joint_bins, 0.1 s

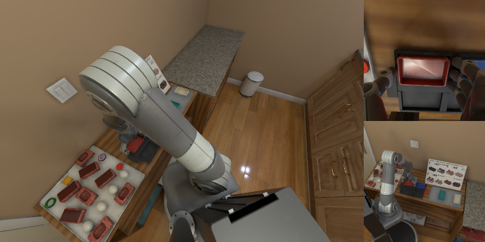R joints -50 31 -10 119 1 36 70, 414 307 40, 1 0 -100, 69 -72 0, 117, tips 0 -73 176, 30 67 178, 0 67 178, -30 67 178. Torso joints 793. Base. Camera 6 133 789, 51 -19 -84, -34 -94 0

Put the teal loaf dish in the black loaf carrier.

128 128 128 128 128 128 128 202 128 128 128 128 128 128 128 129 128 128 128 128 128 128 128 128
